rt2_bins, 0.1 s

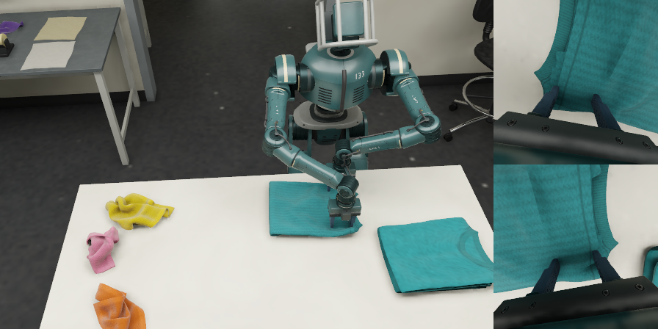R 521 -37 827, -1 0 -100, 0 100 0, 62. L 340 -21 827, 0 -1 -100, 0 -100 1, 62. Base. Camera 1621 -370 2281, -70 0 -71, 3 100 -4

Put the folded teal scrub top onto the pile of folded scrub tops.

0 128 128 128 128 128 128 112 128 128 128 128 128 128 111 128 128 128
